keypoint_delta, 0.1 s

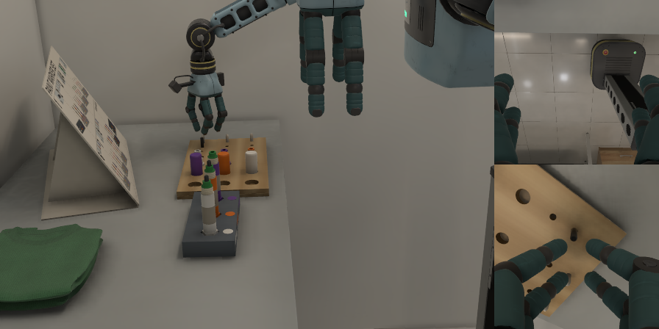R -117 493 1520, 0 100 0, -58 0 81, 16, tips 19 -16 131, 19 16 131, -19 16 131, -19 -16 131. L 80 183 686, 0 100 0, 2 0 100, 112, tips 19 66 131, 19 -66 131, -19 -66 131, -19 66 131. Base. Camera 560, -2 37 93, 100 4 0

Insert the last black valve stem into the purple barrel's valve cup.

R500500498497499504502499497t500500500i500499500m500500500r500500500 B500500500
